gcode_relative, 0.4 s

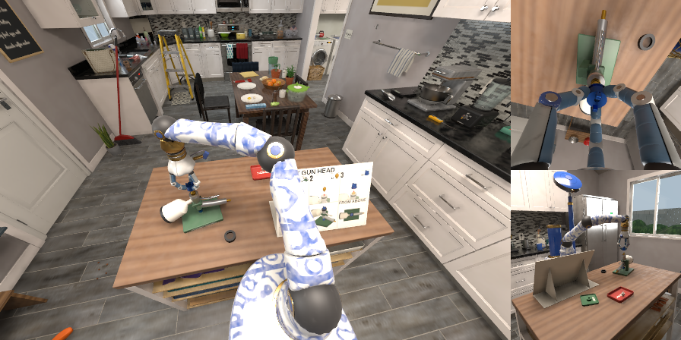R 492 317 229, 0 0 -100, -98 17 0, 24, tips 0 -19 146, 18 11 146, -17 10 146. Base. Head -10 45. Camera 20 137 745, 70 -12 -71, -17 -98 0

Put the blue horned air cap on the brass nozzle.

G91 G1 X0.2 Y0.1 Z-3.8 A0.0 B0.0 C0.0 S9.4
